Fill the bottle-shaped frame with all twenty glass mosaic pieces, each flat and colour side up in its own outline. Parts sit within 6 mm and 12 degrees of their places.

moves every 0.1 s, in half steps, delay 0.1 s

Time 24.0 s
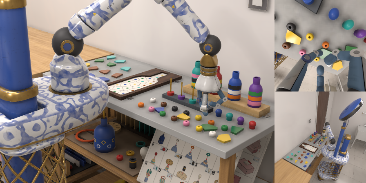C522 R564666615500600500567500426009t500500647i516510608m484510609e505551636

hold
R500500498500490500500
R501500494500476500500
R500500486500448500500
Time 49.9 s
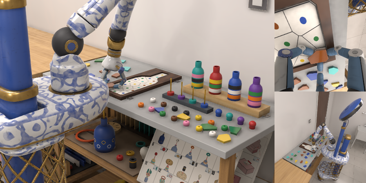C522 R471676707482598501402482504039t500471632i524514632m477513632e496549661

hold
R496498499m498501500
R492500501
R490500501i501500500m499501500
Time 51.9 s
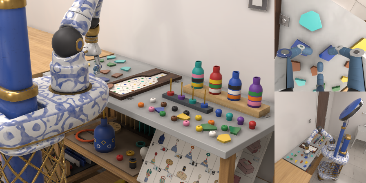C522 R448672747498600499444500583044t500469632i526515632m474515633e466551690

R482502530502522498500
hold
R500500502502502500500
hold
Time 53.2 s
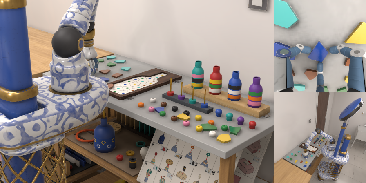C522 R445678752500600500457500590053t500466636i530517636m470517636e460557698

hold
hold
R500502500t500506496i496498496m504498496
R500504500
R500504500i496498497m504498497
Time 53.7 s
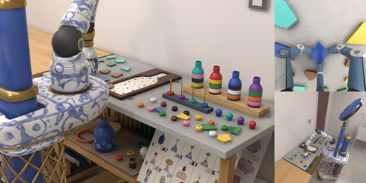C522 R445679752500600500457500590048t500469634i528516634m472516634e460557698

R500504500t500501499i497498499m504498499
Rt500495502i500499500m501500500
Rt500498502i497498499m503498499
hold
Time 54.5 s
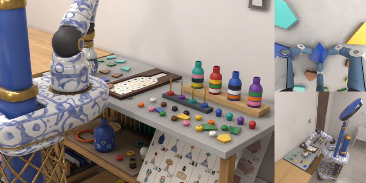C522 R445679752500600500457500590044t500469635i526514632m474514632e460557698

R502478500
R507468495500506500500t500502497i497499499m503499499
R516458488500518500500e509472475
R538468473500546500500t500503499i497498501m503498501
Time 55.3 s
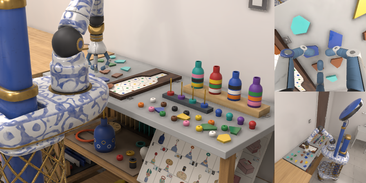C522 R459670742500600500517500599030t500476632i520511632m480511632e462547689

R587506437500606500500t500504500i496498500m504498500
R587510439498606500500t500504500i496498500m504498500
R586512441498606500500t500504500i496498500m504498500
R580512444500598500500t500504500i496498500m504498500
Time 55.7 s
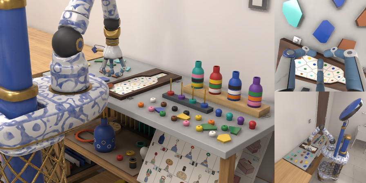C522 R477671729500600500582500557020t500480633i515509632m485509632e464543683

R569510450500586498500t500504500i496497500m504497500
R547508466498558500500t500504500i496497500m504497500
R525504481498532500500t500504500i496497500m504497500
R511502493t500505500i496498500m504498500
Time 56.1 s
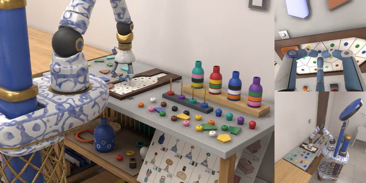C522 R490673719499600500600501506010t500485633i510506632m490506632e468542681

R502500498500502498500t500505500i496498500m504498500
Rt500505500i496498500m504498500
Rt500505500i496498500m504498500
R498498500500498500500t500498500i503502500m497502500
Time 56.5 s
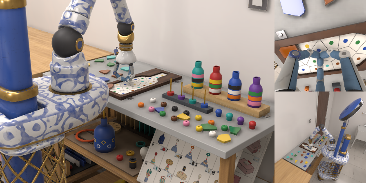C522 R491674719500600500600500503001t500491633i507504633m493504633e468542681

R493492505500492500500t500491500i508505499m492505499
R484486512500480500500t500486500i513507499m487507499
R460480527500452500500t500483500i516509500m484509500
R438480542500424500500t500483502i516509503m484509503
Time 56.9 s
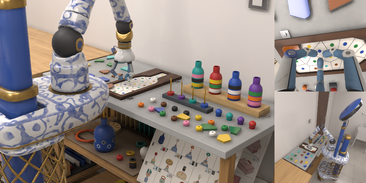C522 R488671721500600500599500514021t500481633i516509633m484509632e467541680

R425486553500404500500t500487503i512507504m488507504
R418494560500394500500i507504503m493504503
R413502561500392502500
R413506561500394502500e500526528
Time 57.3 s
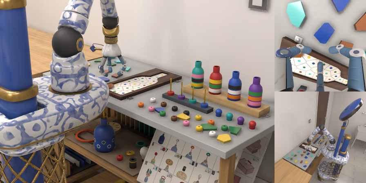C522 R472669733501600500565500576052t500465636i529517636m471517636e463542682

R413508561500392500500e502530533
R416508560502392500500e497534536
R420508556502400502500
R431508550502412502500
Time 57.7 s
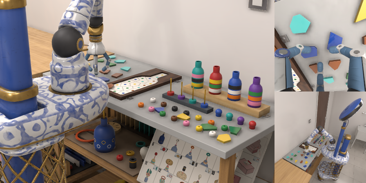C522 R453671746500600500490500600053t500465636i530517636m470517636e462548690

R453506534502440500500
R474504517500468500500
R489500507500488500500
hold
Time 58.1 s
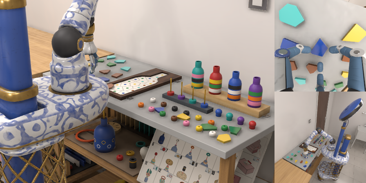C522 R445672752500600500453501588053t500465636i530517636m470517636e461554695

hold
hold
R502508498
R500516498
R500522498
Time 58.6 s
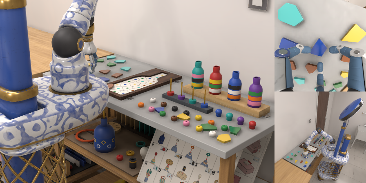C522 R445673752500600500453500588053t500465636i530517636m470517636e461554695

R500524498
R500520500
R500514500
hold
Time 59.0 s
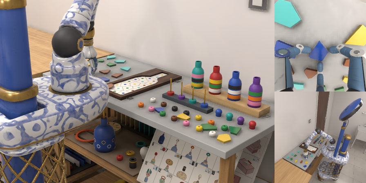C522 R444677752500600500453500588053t500465636i530517636m470517636e461557697

hold
R500500500
hold
Rt500502498i498499497m502499497
R500502500t500506496i496498496m504498496
R500504500
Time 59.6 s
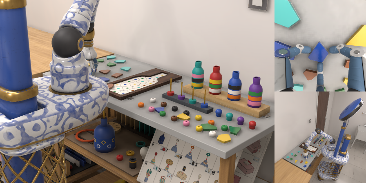C522 R444679752500600500453500588052t500466636i529517636m471517636e461557698

R500504500t500503498i497498499m503498499
R500504500t500501500i495497500m505497500
Rt500497502i499499499m501499499
Rt500499501i497499498m503498498
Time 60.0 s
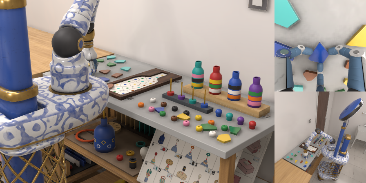C522 R444679752500600500453500588044t500470633i526515633m474515633e461558698

hold
Ri497499499
R500494500
R500486500
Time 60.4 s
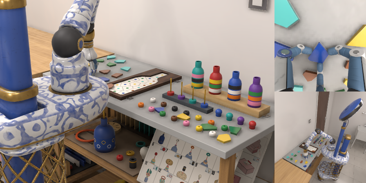C522 R444679752500600500453500588044t500468634i525514632m474514632e461558698

R500480500
R500480498
R502488498
hold
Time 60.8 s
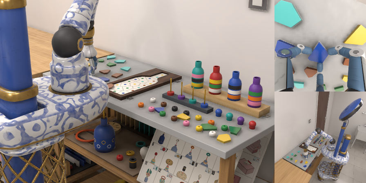C522 R444676752500600500453500588044t500468634i525514632m474514632e461556697

R500498500
hold
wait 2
R506492497502508502500
R518482488502520502500
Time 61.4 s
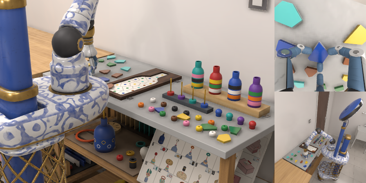C522 R444675752500600500454500589044t500468634i525514632m474514632e461556696

R540472471500548500500
R562470458498578500500
R575480447498596502500
R582492440498604502500
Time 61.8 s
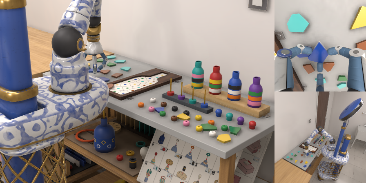C522 R454670745499600501495499600044t500468634i525514632m474514632e462549691

R586502441498608500500
R586506441498610500500
R586510441498608500500
R585512438498606500500
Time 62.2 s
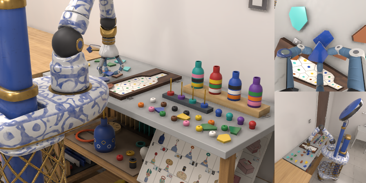C522 R473671732499600501569500572044t500468634i525514632m474514632e464543684

R580514442498600502500
R571512451500590500500
R549508466498562500500
R524504483498532500500
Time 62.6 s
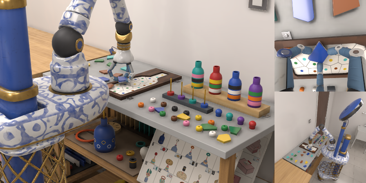C522 R489674720499600501599501510044t500468634i525514632m474514632e468542681

R509502493500512500500
R502500498
Rm503500499
hold
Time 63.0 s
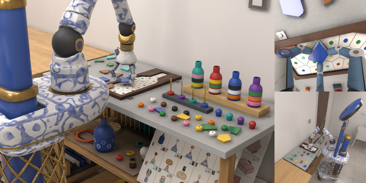C522 R491674719498600501600502501044t500468634i525514632m474514632e469543680

R500498500498500498500
R500500500
R498502500
R500504498
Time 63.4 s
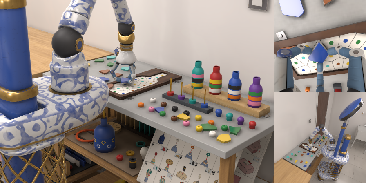C522 R491674719499600500600501501044t500468634i526514632m474514632e468543681

R500508498
R500510500
R500512500m502499499
R500510500
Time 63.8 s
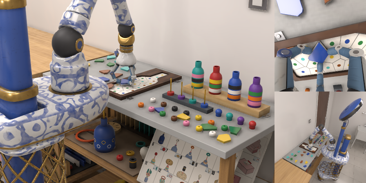C522 R491676719499600500600501501044t500468634i526514632m474514632e469544682

R500506500
R500502500
hold
hold
R500500500i498500499m501500500
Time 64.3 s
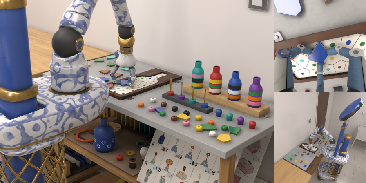C522 R491677719499600500600501501044t500468634i525514632m474514632e469545683

Ri499500500m501500500
Rt500499500i501501500m499500500
R500498500t500498502i502501500m498501500
R500496500
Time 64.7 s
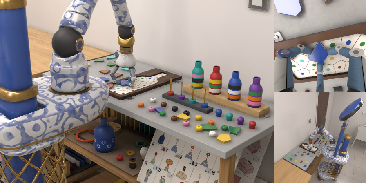C522 R491677719499600500600501501046t500468634i526514632m473514632e469545683

R500494500t500500501
R500492500i502501502m499501502
R500490500t500500499i502502502m499502502
R500486500
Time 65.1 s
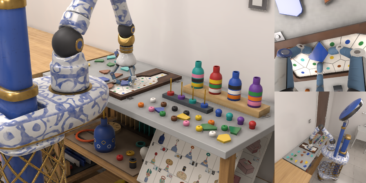C522 R491676719499600500600501501049t500467636i528516633m471515633e469544682

R499482504500498498500
R499476524500494498500
R498470550500490500500
R497478582500484500500
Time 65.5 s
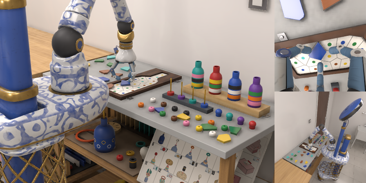C522 R491671722500600500600500504051t500467635i529517634m471517634e467542681

R496492606500478500500
R495504620500474500500e509556554
R496506625500474500500
R496508625502474500500
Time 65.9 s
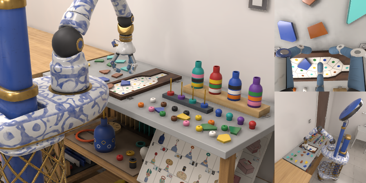C522 R490670745500600499598500520051t500467635i529517634m471517634e467550689

R494510622502474498500
R495510614502478498500
R497510598502480500500
R498508566502486500500
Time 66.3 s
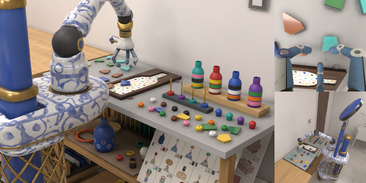C522 R489672770500600499593500537051t500467635i529517634m471517634e467567702

R500504534502492498500
R500500514
R501500504502500500500
hold
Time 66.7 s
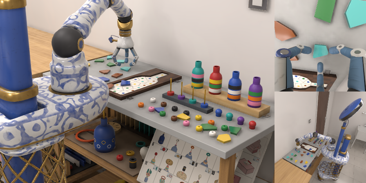C522 R489673777501600499591500542051t500467635i529517634m471517634e467577706

hold
R500506500
R500514500
R500522502502500500500
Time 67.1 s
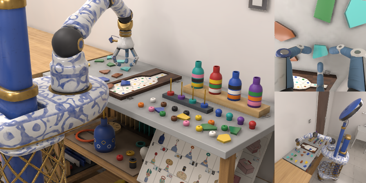C522 R489674777500600500591500542051t500467635i529517634m471517634e467577706

R500524500
R500522498
R500514500
R500506500
